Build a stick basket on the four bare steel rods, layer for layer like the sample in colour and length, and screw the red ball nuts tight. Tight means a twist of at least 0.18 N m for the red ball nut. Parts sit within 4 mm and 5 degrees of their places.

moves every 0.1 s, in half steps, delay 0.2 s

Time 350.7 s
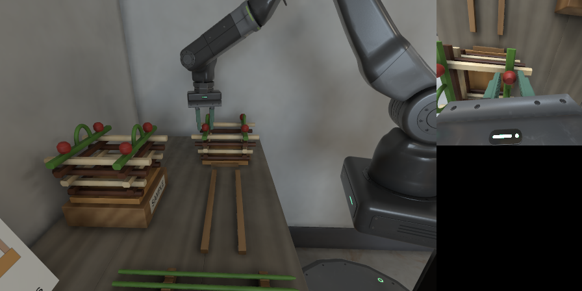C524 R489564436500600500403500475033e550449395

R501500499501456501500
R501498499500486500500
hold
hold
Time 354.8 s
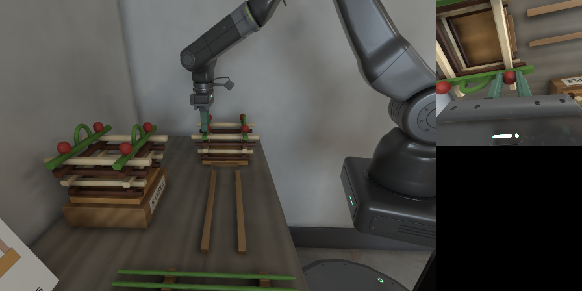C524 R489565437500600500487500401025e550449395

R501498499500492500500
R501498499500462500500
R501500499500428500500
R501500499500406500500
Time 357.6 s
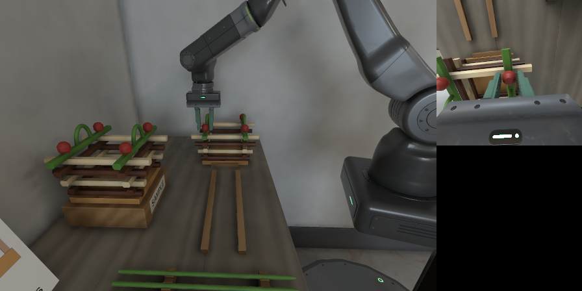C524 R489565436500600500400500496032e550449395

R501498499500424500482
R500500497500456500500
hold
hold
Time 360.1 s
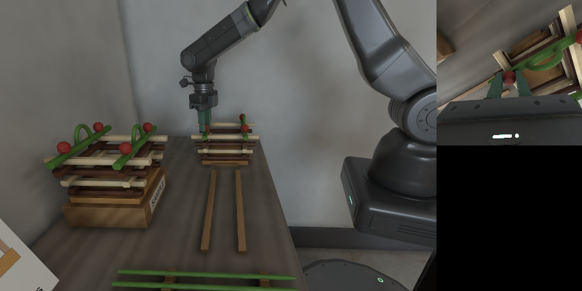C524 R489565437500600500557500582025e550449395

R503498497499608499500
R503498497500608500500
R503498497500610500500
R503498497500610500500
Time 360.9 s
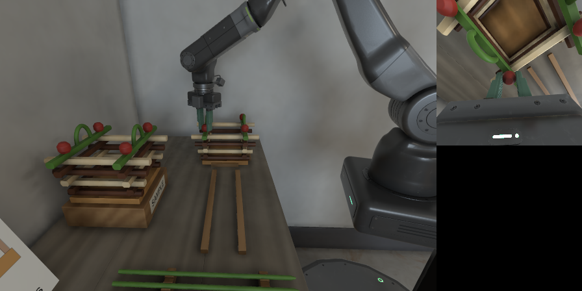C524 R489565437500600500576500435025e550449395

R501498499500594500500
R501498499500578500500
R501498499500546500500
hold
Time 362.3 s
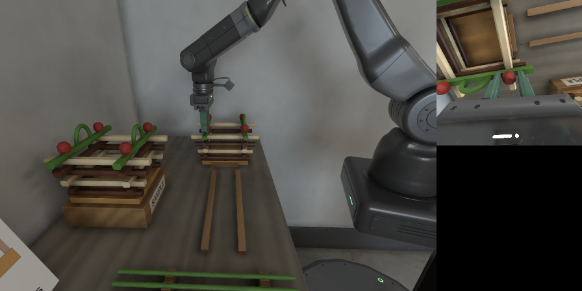C524 R489565436500600500487500401032e550449395

R501498499500414500500
R501498499500400500500
R503498500499394501500
R503498500499392501500
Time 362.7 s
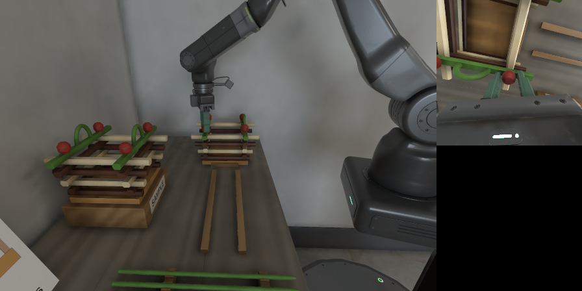C524 R489565436500600500535500406032e550450395

R501498499500392500500
R501498499501392501500
R501500499500390500500
R503498500500390500500
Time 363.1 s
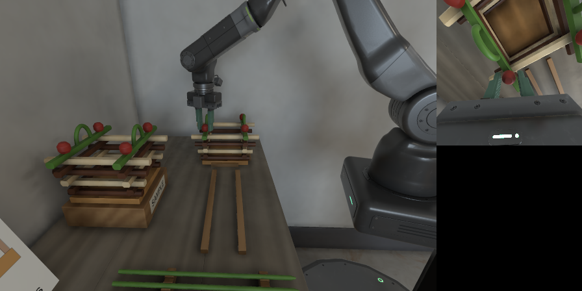C524 R489565436500600500593500463032e550449395

R500498500500392500500
R501498499500392500500
R501500499500392500500
R501498499500392500500
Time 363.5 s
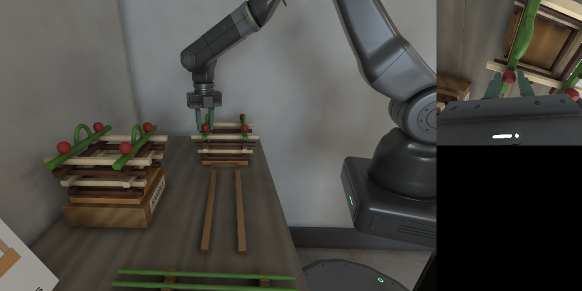C524 R489565436500600500590500544032e550449395

R501498499500392500500
R501498499501392501500
R503500500501392501500
R503498500500392500500
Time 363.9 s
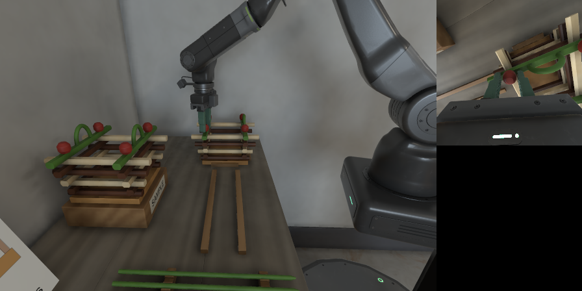C524 R489565436500600500527500596032e550449395

R500498500500392500500
R500498500500392500500
R501498499500392500500
R501500499501392501500
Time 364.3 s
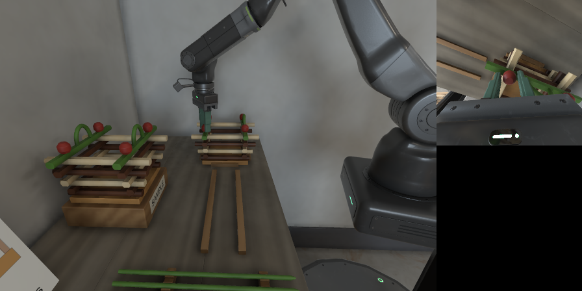C524 R489565436500600500447500585032e550449395

R501500499501390501500
R503498500500390500500
R503498500500392500500
R501498499501392501500
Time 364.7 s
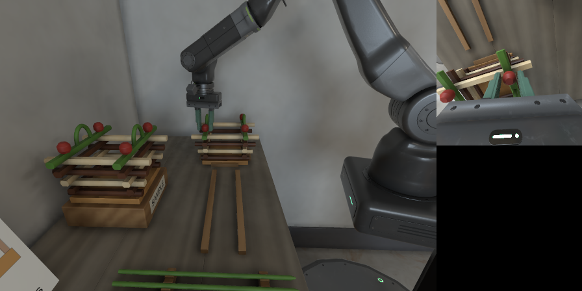C524 R489565436500600500401500517032e550449395

R501498499501400501500
R501498499500412500500
R501498499500438500482
R501498499500472500500
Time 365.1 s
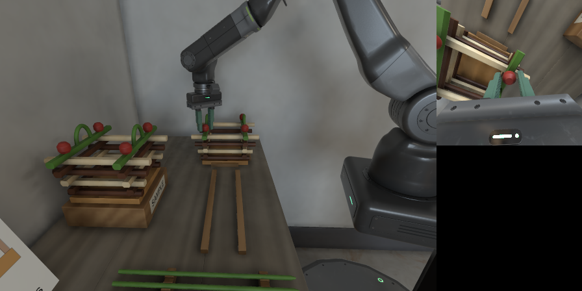C524 R489565436500600500419500442032e550449395

hold
hold
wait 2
R501500499500522500500
R501500499500558500500
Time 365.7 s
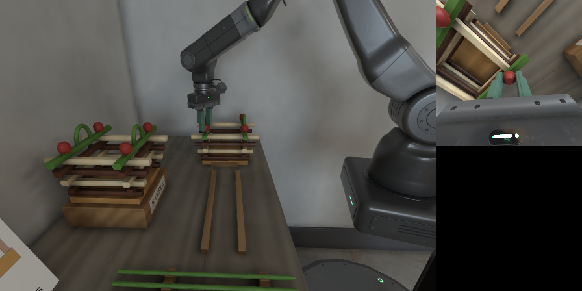C524 R489565436500600500432500427025e550449395

R501500499500586500500
R501500499500600500500
R501500499500606500500
R503500500500608500500
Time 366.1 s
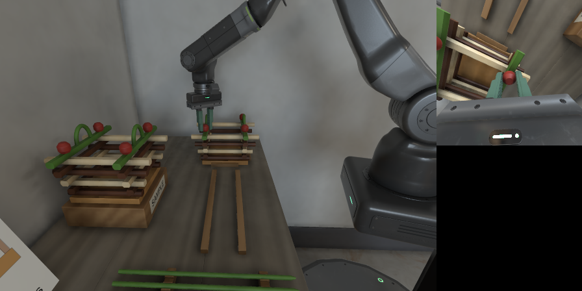C524 R489565436500600500409500459025e550449395

R503500500500608500500
R503500500500608500500
R503500500500608500500
R503500500500610500500
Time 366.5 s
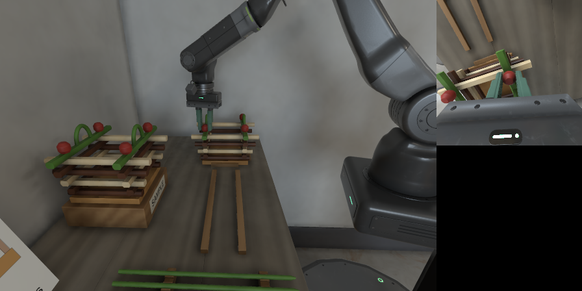C524 R489565436500600500408500539025e550449395

R504500499500610500500
R504500499500608500500
R504500499500608500500
R504500499500608500500
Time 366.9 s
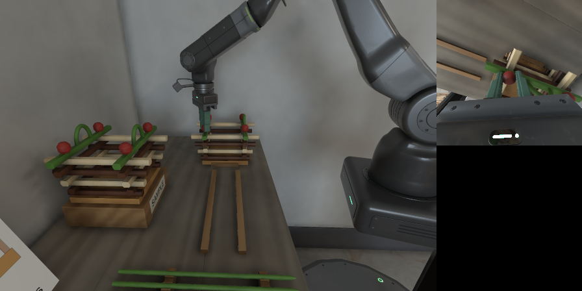C524 R489565436500600500467500595025e550449395

R504500499500608500500
R504500499499608499500
R503500497499610499500
R503500497500610500500
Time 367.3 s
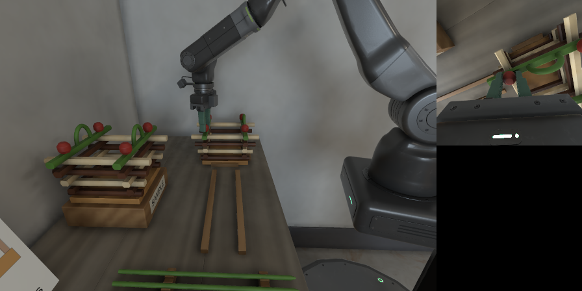C524 R489565437500600501548500588025e550449395

R503500497500608500500
R503500497499608501500
R503500497499608501500
R503500497500608500500
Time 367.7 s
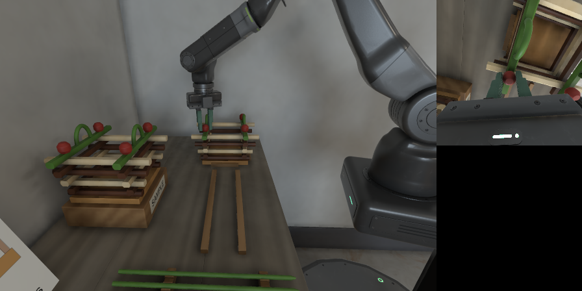C524 R489565437500600500597500523025e550450395

R503500497500608500500
R501500496500608500500
R501500496499610501500
R500500497499610501500
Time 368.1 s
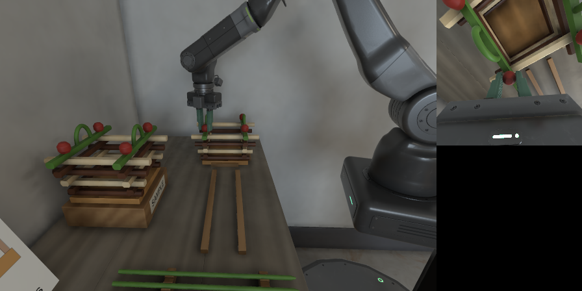C524 R489565437500600500582500443025e550449395

R500500497500600500500
R500500497500586500500
R500500497500562500500
R501500499500528500500
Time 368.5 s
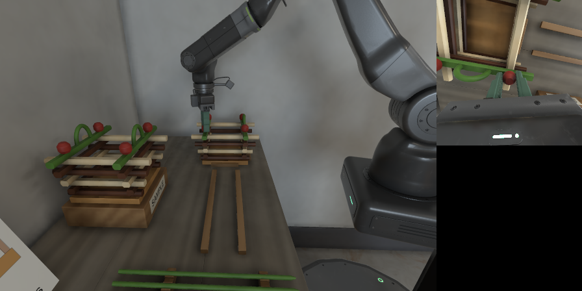C524 R489565437500600500515500401025e550449395

hold
hold
R501500499500500500515
R501500499500500500507
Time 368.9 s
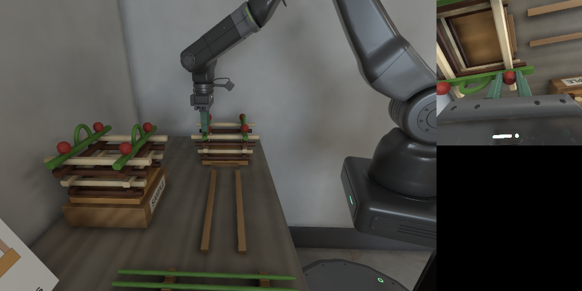C524 R489565437500600500487500401025e550449395

hold
hold
hold
hold
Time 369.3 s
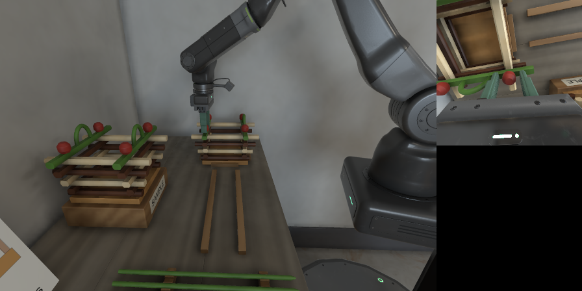C524 R489565436500600500487500401040e550450395

R501498499500494500500
R501498499500462500500
R500498500500426500500
R500498500500406500500
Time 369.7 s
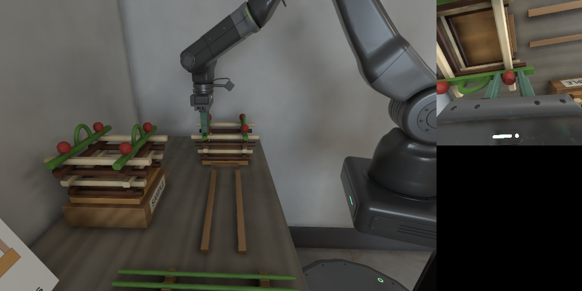C524 R489565436500600500493500400032e550450395

R501498499500396500500
R501498499499392501500
R501500499499390501500
R503500500500390500500
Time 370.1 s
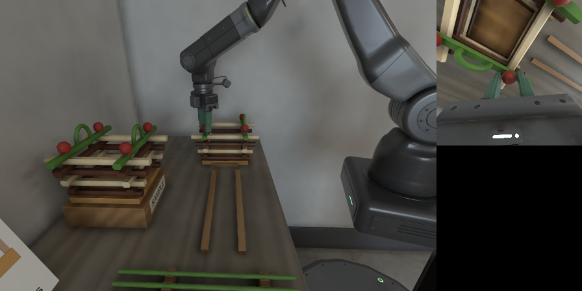C524 R489565436500600500562500422032e550450395

R503498500500392500500
R501498499500392500500
R501498499501392501500
R501498499500392500500
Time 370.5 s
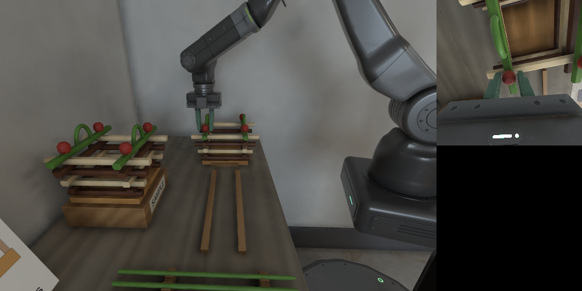C524 R489565436500600500600500494032e550450395

R501498499500390500500
R501500499500390500500
R503498500500392500500
R503498500500392500500
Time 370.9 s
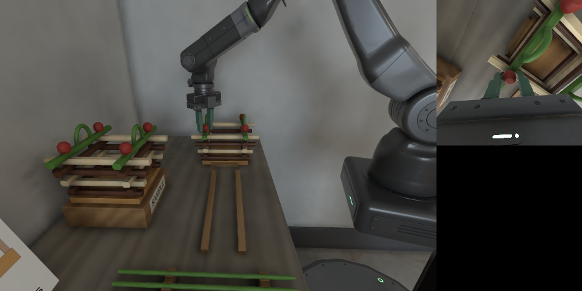C524 R489565436500600500571500571032e550449395

R501498499500392500500
R501500499501392501500
R500500500501390501500
R501498499500390500500
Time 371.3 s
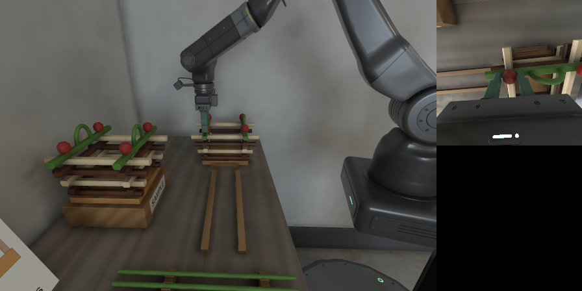C524 R489565436500600500495500600032e550450395

R501498499500392500500
R503498500500392500500
R503498500500392500500
R500498500501392501500
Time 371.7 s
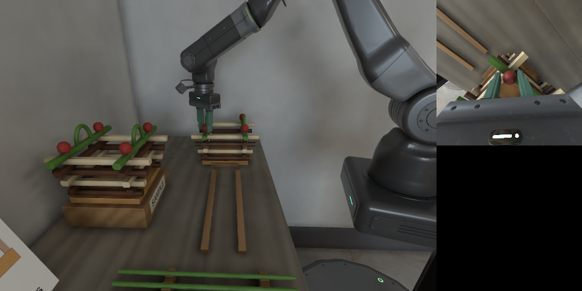C524 R489565436500600500422500563032e550450395

R500500500501390501500
R501498499500390500500
R501498499500394500500
R501498499500406500500
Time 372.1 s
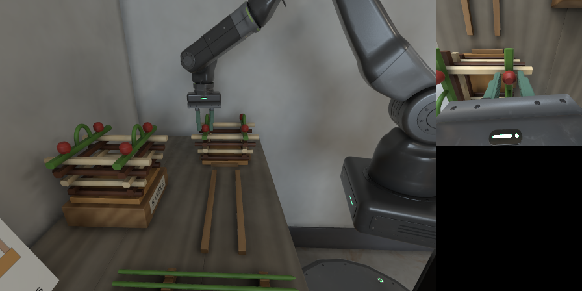C524 R489565436500600500401500484032e550450395

R501500499500422500482
R501500499501456501500
R503498500501486501500
R503498500500498500500
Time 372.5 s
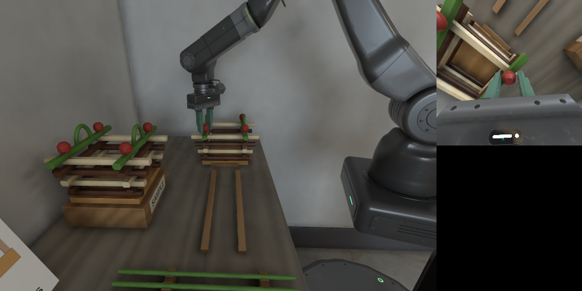C524 R489565436500600500431500427032e550450395

R501498499
hold
R501498499500506500500
R501498499500538500500
R501498499500572500500
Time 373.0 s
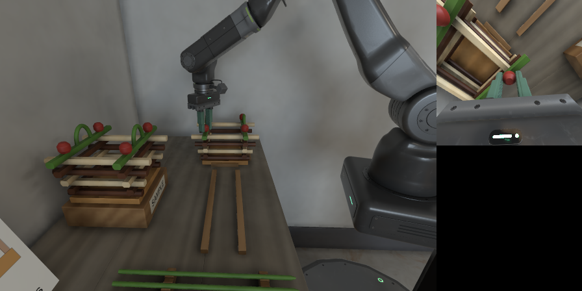C524 R489565436500600500433500426024e550449395

R501498499500594500500
R501498499500604500500
R501498499500606500500
R501498499500606500500
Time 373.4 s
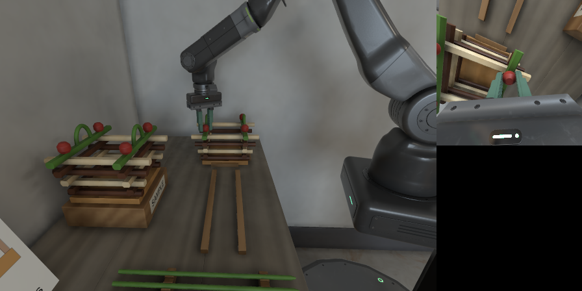C524 R489565436500600500406500465024e550449395

R503498500500608500500
R503498500500608500500
R503498500500606500500
R503498500500606500500
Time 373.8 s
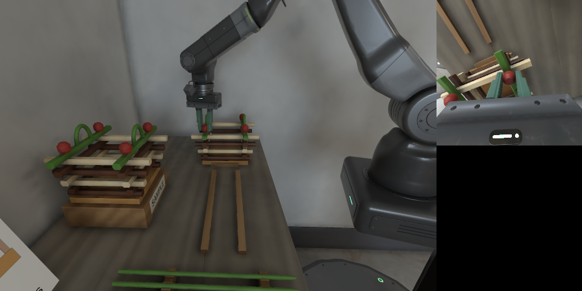C524 R489565436500600500411500545024e550450395

R503498500500608500500
R504498499500608500500
R504498499500608500500
R503498497500608500500
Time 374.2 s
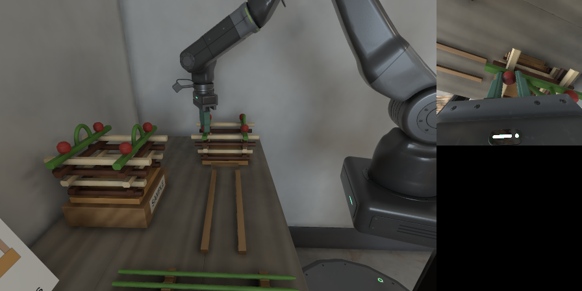C524 R489565436500600500472500596024e550450395

R503498497500608500500
R503498497500608500500
R501498499500610500500
R500498500500610500500
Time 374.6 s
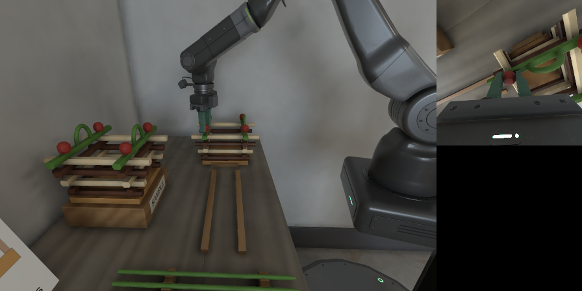C524 R489565437500600500551500586026e550450395

R500498500500608500500
R501498499501608501500
R503498500501602501500
R503498500500596500500
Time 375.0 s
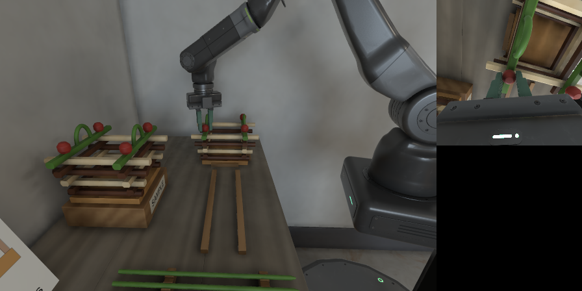C524 R489565436500600500598500520026e550450395

R504498499500588500500
R504498499500582500500
R504498499500576500500
R504498499500570500500
